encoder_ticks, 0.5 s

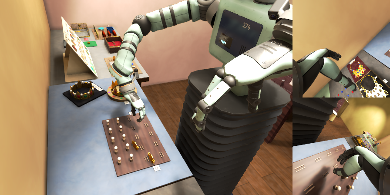R joints 62 37 -77 84 121 -64 -47, 411 -42 85, 1 -3 -100, -34 94 -3, 22, tips 12 22 105, 20 57 105, 6 57 106. L joints 85 104 -60 115 120 -85 60, 420 373 462, 0 0 -100, -100 0 0, 81, tips 13 10 103, 18 -89 104, 3 -90 105. Torso joints 387. Base. Camera 615 533 651, -31 -73 -61, -94 34 6
2757,2470,1170,3005,3429,1324,1518,22,12,22,105,20,57,105,6,57,106,3020,3237,1361,3352,3408,1076,2730,81,13,10,103,18,-89,104,3,-90,105,387,0,0,2048

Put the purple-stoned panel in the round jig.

2757,2426,1114,3171,2757,1477,2511,22,12,22,105,20,57,105,6,57,105,3020,3236,1361,3351,3408,1076,2730,81,13,10,103,18,-89,104,3,-90,105,387,0,0,2048
